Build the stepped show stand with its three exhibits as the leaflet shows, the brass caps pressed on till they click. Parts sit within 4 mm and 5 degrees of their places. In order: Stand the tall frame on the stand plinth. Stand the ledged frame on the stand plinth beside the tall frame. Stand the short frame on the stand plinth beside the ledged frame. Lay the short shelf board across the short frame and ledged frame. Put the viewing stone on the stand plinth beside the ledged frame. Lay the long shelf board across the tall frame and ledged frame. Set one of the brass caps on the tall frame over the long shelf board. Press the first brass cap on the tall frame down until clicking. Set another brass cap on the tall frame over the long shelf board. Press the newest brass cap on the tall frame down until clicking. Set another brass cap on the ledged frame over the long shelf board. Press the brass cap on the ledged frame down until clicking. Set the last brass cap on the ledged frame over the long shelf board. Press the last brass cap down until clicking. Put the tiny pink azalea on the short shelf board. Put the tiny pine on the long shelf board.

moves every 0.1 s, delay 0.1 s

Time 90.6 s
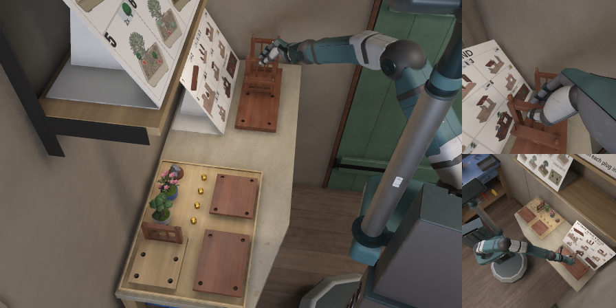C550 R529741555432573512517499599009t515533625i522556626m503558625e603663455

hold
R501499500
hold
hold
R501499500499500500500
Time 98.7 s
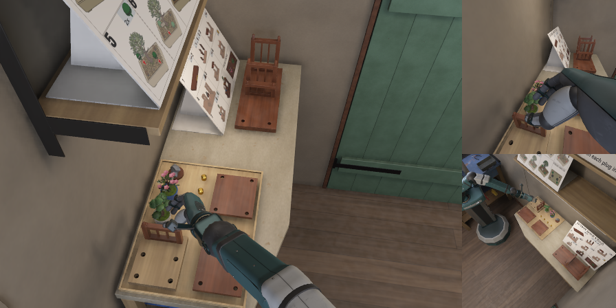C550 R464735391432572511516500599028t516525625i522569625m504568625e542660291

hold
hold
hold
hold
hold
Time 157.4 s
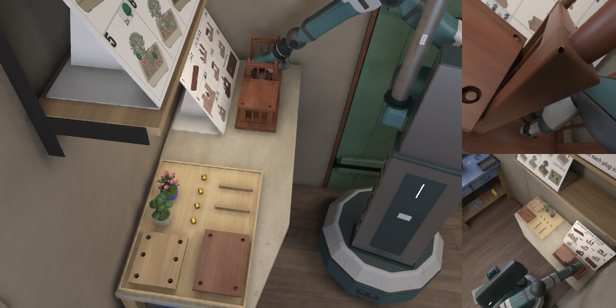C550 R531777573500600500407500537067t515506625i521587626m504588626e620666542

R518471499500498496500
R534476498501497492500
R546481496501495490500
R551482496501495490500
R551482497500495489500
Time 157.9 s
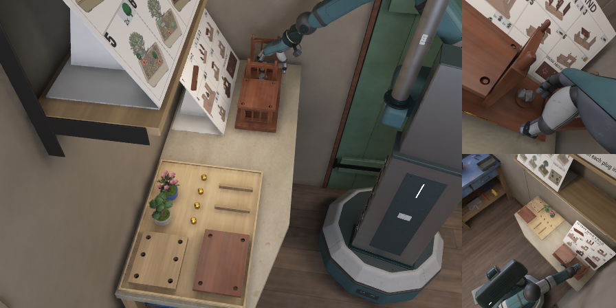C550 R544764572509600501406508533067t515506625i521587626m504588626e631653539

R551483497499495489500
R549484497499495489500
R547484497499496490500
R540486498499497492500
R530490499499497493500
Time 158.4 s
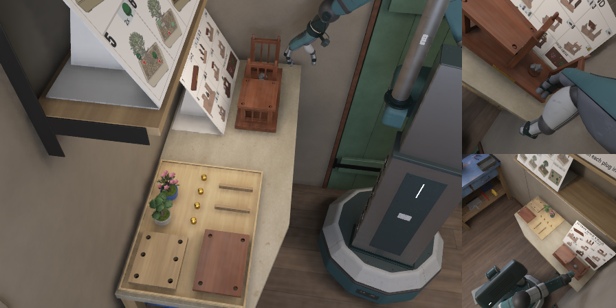C550 R570755570526597503406524525067t515506625i521587626m504588626e646641535

R518495500
R508498500
hold
hold
hold
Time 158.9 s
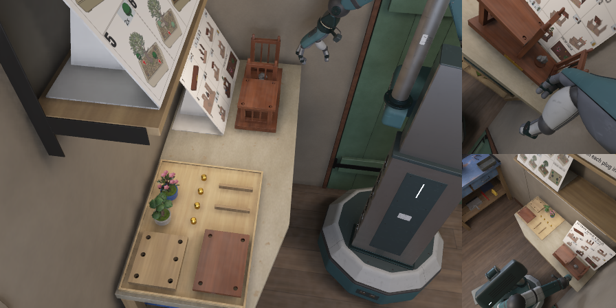C550 R578752570531595503407530523067t515506625i521587626m504588626e651638534

B499500500
B495500500
B489500500
B482500501
B476500501
B471500501
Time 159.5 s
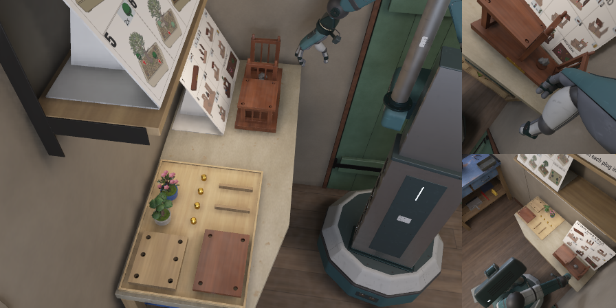C550 R577752566531595503407530523067t515506625i521587626m504588626e649638530

B465500501
B460500501
B455500501
B450500502
B445500502
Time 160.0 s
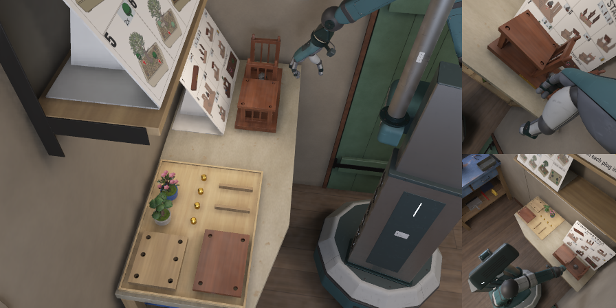C550 R570752548531595503407530522067t515506625i521587626m504588626e642638512

B441500502
B437500502
B434500503
B431500503
B428500503
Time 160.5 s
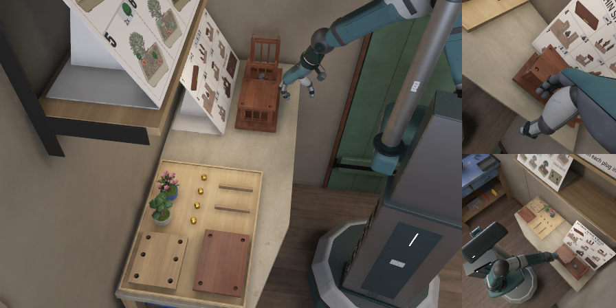C550 R558752519531595503407530522067t515506625i521587626m504588626e631638483

B426500502
B424500502
B423500503
B423500503
B423500503
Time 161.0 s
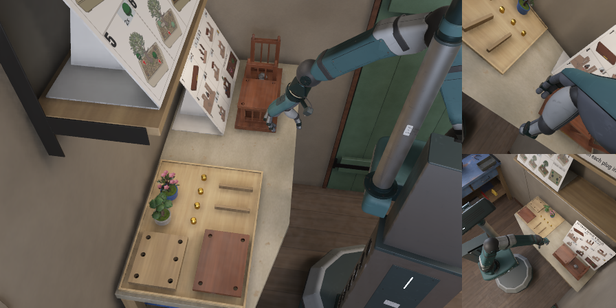C550 R544752482531595504407530521067t515506625i521587626m504588626e617638447

B424500502
B424500503
B425500503
B427499503
B430500502
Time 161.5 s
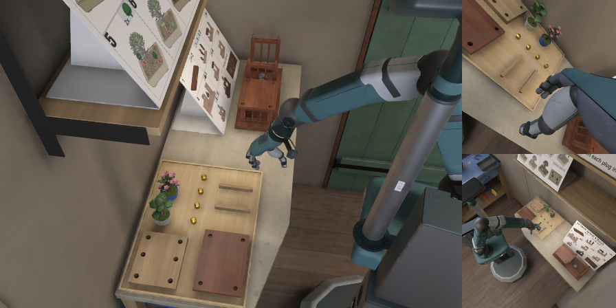C550 R529752443531595504407530520067t515506625i521587626m504588626e603638409

B432500501
B436500501
B439500502
B443500501
B447500502
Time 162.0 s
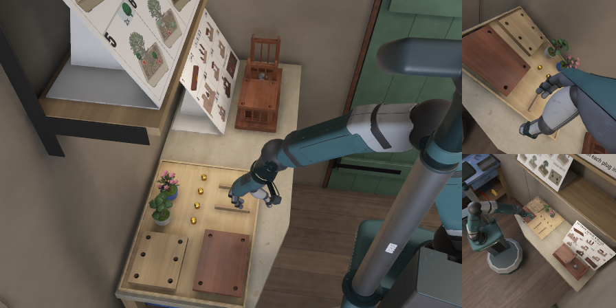C550 R517752410531595504407530519067t515506625i521587626m504588626e591638376

B452500502
B457500502
B463500501
B468500501
B474500501
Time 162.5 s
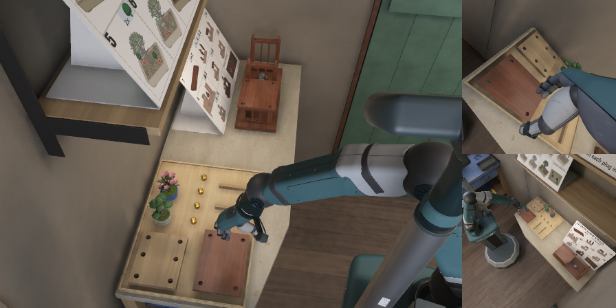C550 R509752386531595504406530519067t515506625i521587626m504588626e582638353

B479500501
B486500500
B492500500
hold
hold
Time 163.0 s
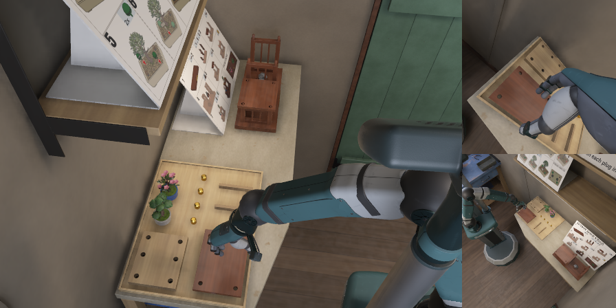C550 R505752377531595504406530519067t515506625i521587626m504588626e579638344

hold
hold
R492507503t500502500i500497500m500496500
R482516507t500510500i500489500m500489500
R471526511500499500500m500494500
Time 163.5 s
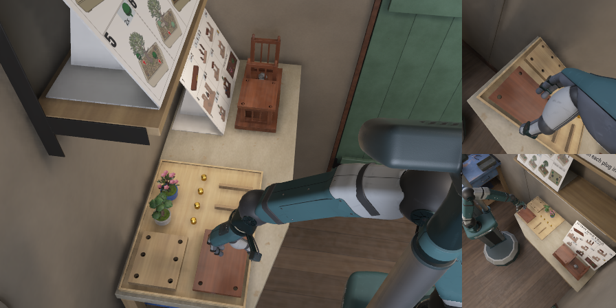C550 R503754378531595504406530519064t515507625i521586626m504585626e575641346

R464532513t500508500i500495500m500495500
R462534514500499500500t500502500i500498500m500497500
R464534513t500501499i500497499m500498499
R475531509t500509499i500492499m500495499
R489527504t500504500i500497500m500498500
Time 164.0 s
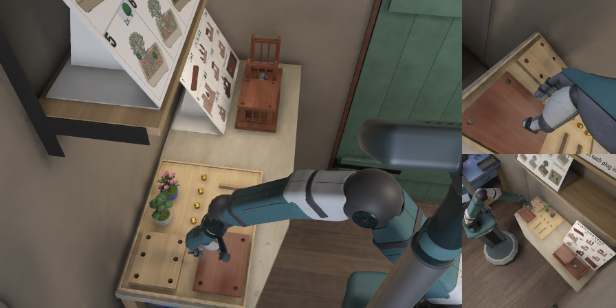C550 R487769384532595504407531517046t515516625i521577625m504577625e560654352

R500520500t500499500i500503500m499500500
R507514499501499501500m500502500
R514508498i500503500
R520503497
R522500496
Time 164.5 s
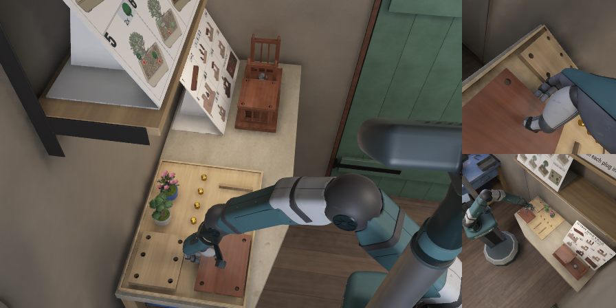C550 R486778384532595505406530517045t515517624i521577625m504577625e556659354

R521498496
R514494498
R507490499500500500500
R503492500
hold
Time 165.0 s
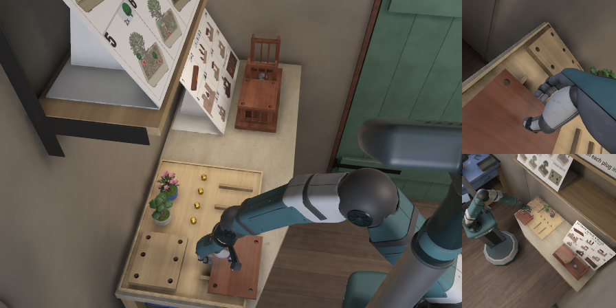C550 R495776383531595506406530517045t515517624i521577625m504577625e561653353

hold
hold
hold
hold
R499499499
hold
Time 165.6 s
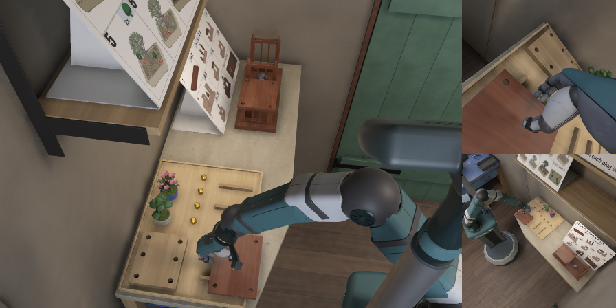C550 R495776383532595506406530517045t515517624i521577625m504577625e561653353

hold
hold
R501492500499502500500t500505500i500490500m500490500
R502484500499504500500
R503482501497508501500t500505500i500495500m500495500
R504487501496513501500t500504500i500498500m500497500
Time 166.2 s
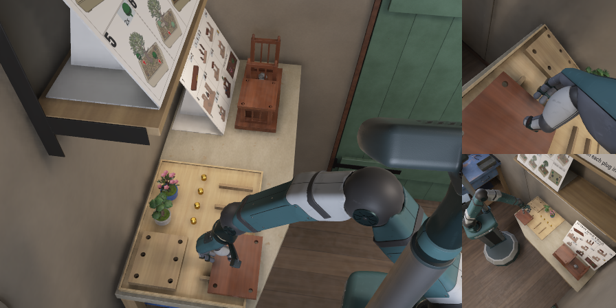C550 R495772383532595504407530519035t515520624i521570625m504570625e563651352

R505492501495516501500t500504500i500499500
R506496501494518502500t500504500
R507498501494518502500i500498500
R507498502495518502500t500510498i500493499m500497499
R507498502495518502500t500503500i500498500m500499500
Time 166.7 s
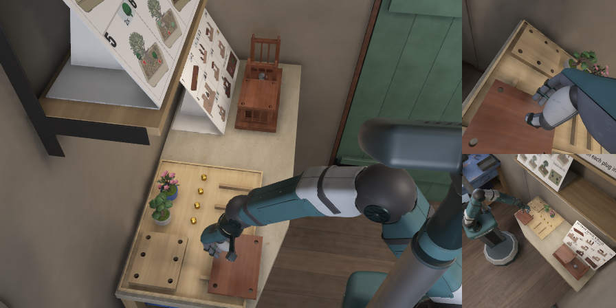C550 R497768383528595487415531542027t515525624i521567625m504567625e566648352

R507498501494518502500t500499500i500502500m500501500
R507498501494518502500
R507498501494518502500
R507498501495518502500
R507498501495518502500
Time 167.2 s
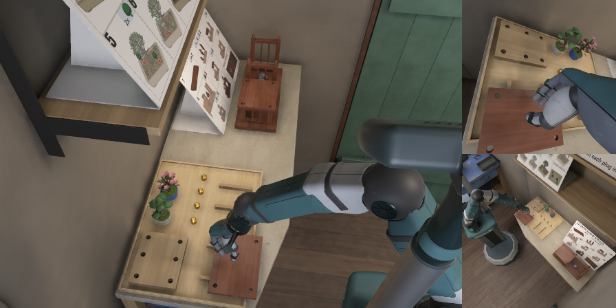C550 R500767382517594470431533565025t515527624i521567625m504567625e569646352

R507498501495518501500
R507498501495518501500
R507498501495518502500
R508499500495518502500
R508499500495518502500
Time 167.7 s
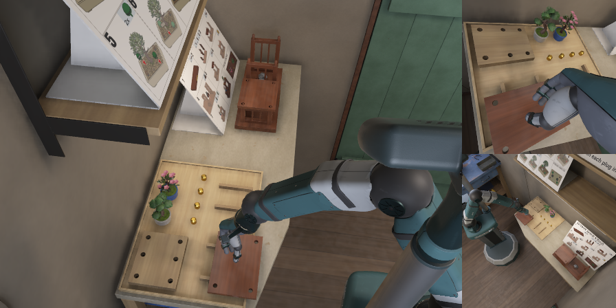C550 R504766382500590457457539581026t515526624i521567625m504567625e572644352

R508500500495518501500
R508500500495518501500
R507500500495518502500
R507500500496518502500
R508500500495517502500
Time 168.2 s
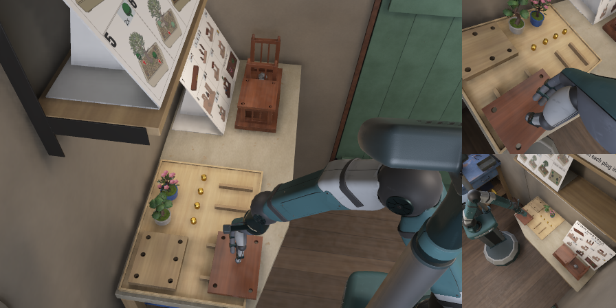C550 R506766382484586452481545587026t515526624i521567625m504567625e574643352

R508500500495517501500
R508501500495517501500
R507501499496517502500
R507501499496517502500
R507501499496517502500
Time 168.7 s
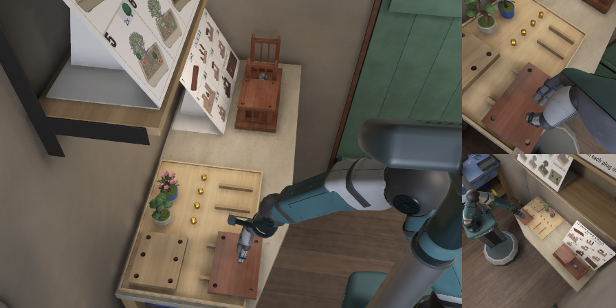C550 R510766382467582453507552585026t515526624i521567625m504567625e577641351

R508502499495518501500
R508502499495518501500
R507502499496517501500
R507502498496516501500
R507503498496517501500
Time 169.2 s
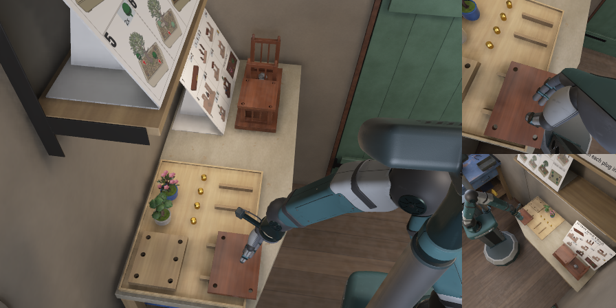C550 R513767381451577460532559574026t515526624i521567625m504567625e578640350

R507503498496517502500
R507503499496517502500
R507503499496516501500
R507504498496516501500
R506504498496517501500
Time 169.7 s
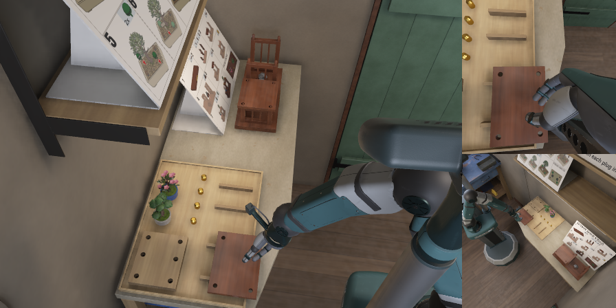C550 R516768381438573472550565557026t515526624i521567625m504567625e579640350

R506503498496517501500
R507503498496516501500
R507504498496516501500
R506504498497517501500
R506504498497517501500
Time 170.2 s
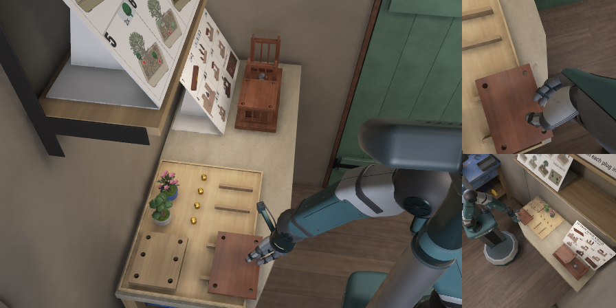C550 R519770381430571487563569535026t515526624i521567625m504567625e579640349

R506503498497516501500
R506503498497516501500
R505503498496516501500
R505504498496516500500
R505503498497515500500
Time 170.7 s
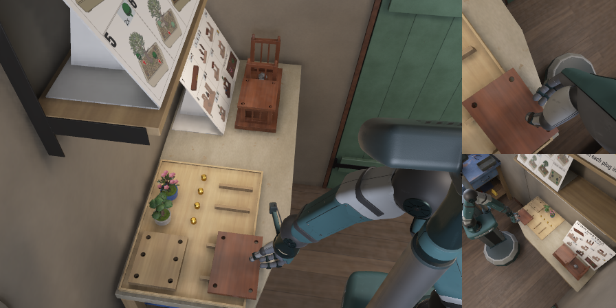C550 R522772380428569506569572508026t515526624i521567625m504567625e578640348

R505503498497513501500
R504502498498510501500
R502502499499507500500
hold
R500500500500501500500
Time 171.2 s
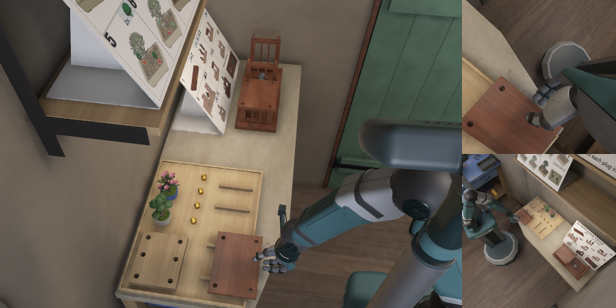C550 R524773380429569516569572493026t515526624i521567625m504567625e578640348

hold
hold
R500509500
R498517501
R496519502
R493516502
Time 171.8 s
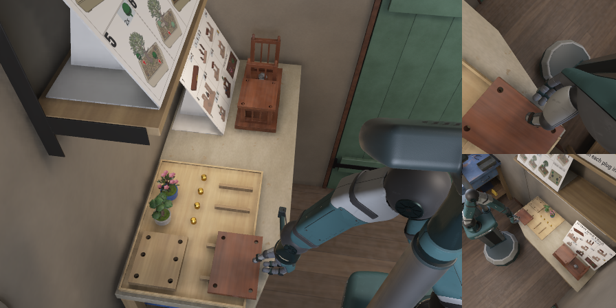C550 R523777380429569517569572492026t515526624i521567625m504567625e575642350

R491510501500499500500
R488503502
R487500502500499500500
R488499502500499500500
R493500501500499500500
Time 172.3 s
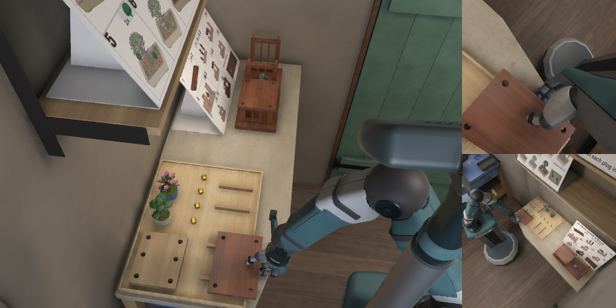C550 R518781381429569516569572493026t515526624i521567625m504567625e570646352

hold
hold
hold
R500499499501501503500t500504500i500501500m500496500
R501498499503502507500
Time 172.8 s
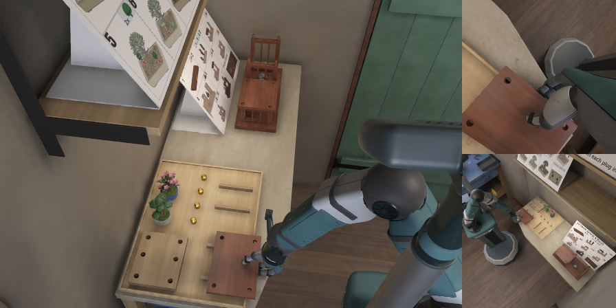C550 R516781381429568515568573494026t515526624i521568625m504567625e569646352

R502497499504503510500m500496500
R503498499505504512500t500503500m499500500
R502498499505505513500t500503500m500500499
R501497499505505514500m500499499
R501497499505504514500t500503500m500498499
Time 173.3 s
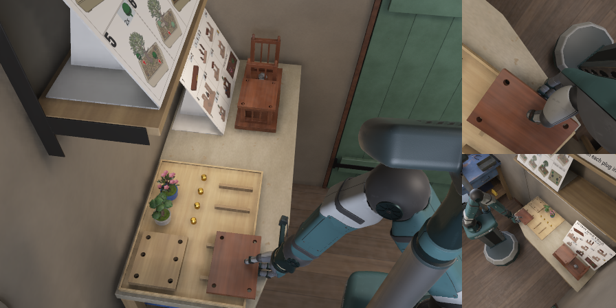C550 R517780381418552526553585496022t516532624i521570625m504569626e570645351

R501497499505504514500i500499500m500498499
R502498498504504514500t499503500i500499500
R503498498504504513500
R502499499503503511500t500502500
R502499499502502508500t500503500
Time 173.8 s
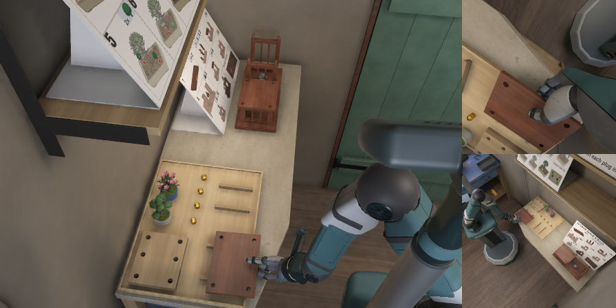C550 R517777381410527535529596500018t515536624i521570626m504569625e566649353

R501499499501501504500t500499500i500498500
Rt501503499i500495499m500498500
Rt501508497i499492498m500496499
Rt501513495i499490497m500495498
Rt501510496
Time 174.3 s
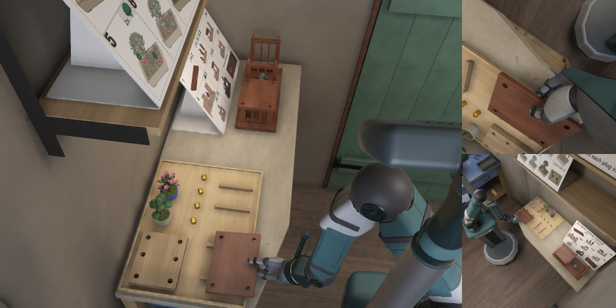C550 R517777381410523537525597501009t516541622i521566625m504566625e565650353

Ri500493498m500497499
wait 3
R498496502502500504500
R494491503504500508500
R492487505505501511500
R490484506507501514500
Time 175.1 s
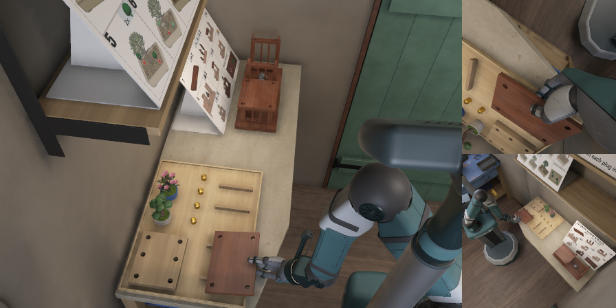C550 R516775382409515537518598504007t516543622i521565624m504565624e564651354

R490482506508500515500
R489480506508500516500
R488478506508500516500t501509497i500494499
R487475506508500516500
R481466503507499513500
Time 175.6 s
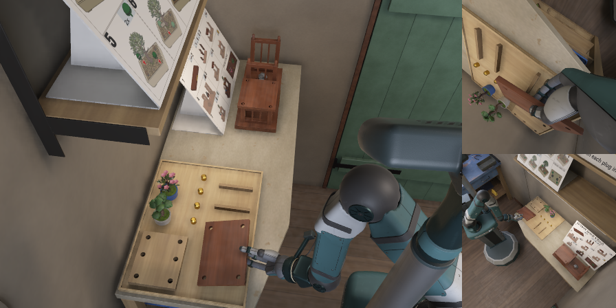C550 R510765385408489538495599516009t515541622i521564624m504566624e561654355

R475458500505497510500
R471453496503496506500
R470452493501496502500
R470454493500496501500
R472457493500496501500
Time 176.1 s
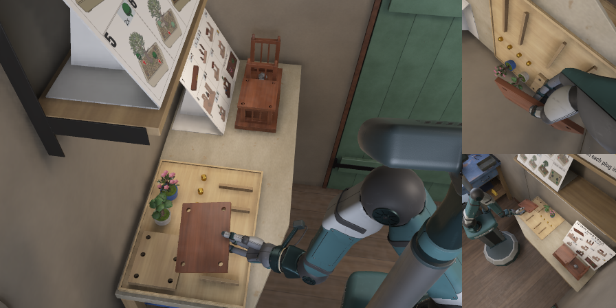C550 R497743384409473532480595522009t515541623i521564624m504566624e570644348

R478466495500497500500
R484476496500498500500t502511496
R492487497
hold
hold
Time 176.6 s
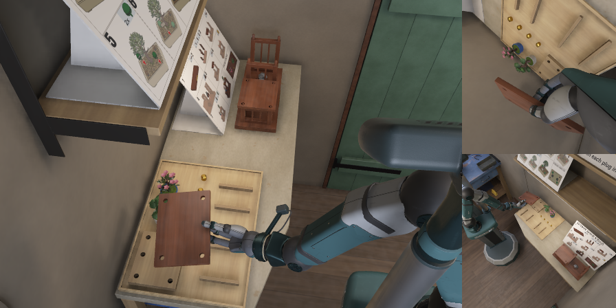C550 R487728382408473528479595521009t516541623i521564625m504566624e580637341

hold
hold
R500499500
B503500500
B509500500
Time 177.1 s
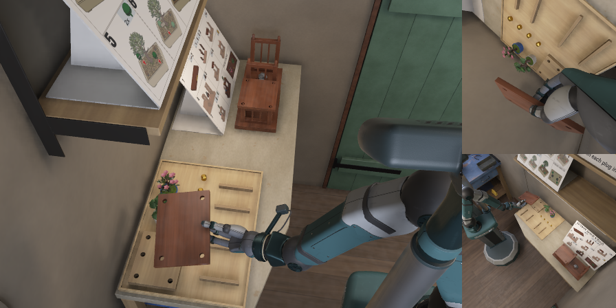C550 R487728382408473528479595521009t516541623i521564625m504566624e580637341

B516500500
B522500499
B529500499
B535500498
B541500498
